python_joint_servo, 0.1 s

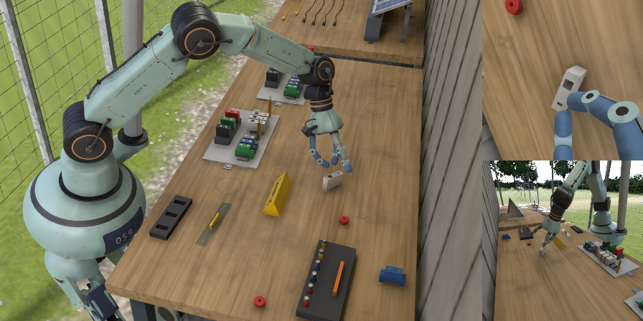R joints -50 36 80 -38 57 -77, 451 401 79, 37 -17 -91, -76 50 -41, 61, tips 0 -89 145, 11 7 146, -11 7 146. Torso joints 228. Base. Camera 895 -664 935, -46 65 -60, 82 57 0
arm.servo_j([-0.876, 0.628, 1.400, -0.659, 0.988, -1.345])
arm.gripper.move(0.061)
arm.move_thumb(0.000, -0.089, 0.145)
arm.move_index(0.011, 0.007, 0.146)
arm.move_middle(-0.011, 0.007, 0.146)
torso.move(0.228)
base.move(0.000, 0.000, 0.000)

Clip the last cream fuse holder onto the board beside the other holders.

arm.servo_j([-0.832, 0.655, 1.305, -0.483, 1.028, -1.100])
arm.move_thumb(0.000, -0.088, 0.144)
arm.move_index(0.010, 0.008, 0.147)
